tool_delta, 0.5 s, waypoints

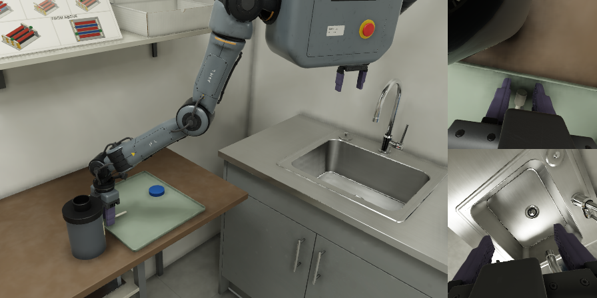R 525 517 1531, 0 100 0, 93 0 37, 94. L -367 868 1085, -3 100 -4, -75 0 66, 35. Base. Camera 888, 2 47 88, 100 -4 0

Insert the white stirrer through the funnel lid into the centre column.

L499497494500502501474 B500500500
